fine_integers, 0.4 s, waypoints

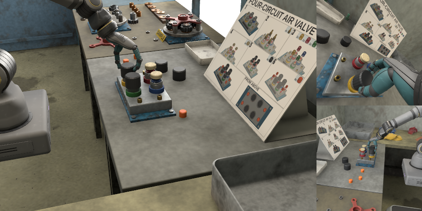R 440 36 102, -1 1 -100, 85 -52 -1, 39, tips 12 13 104, 20 65 105, 5 65 106. Base. Camera 253 -1029 562, 22 84 -49, 96 -27 -2
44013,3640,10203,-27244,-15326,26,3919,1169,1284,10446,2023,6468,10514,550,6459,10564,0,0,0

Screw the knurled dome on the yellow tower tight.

44100,3592,10285,-31420,-49,-54,2460,1477,3123,10134,1892,5415,10326,541,5192,10241,-5,13,2
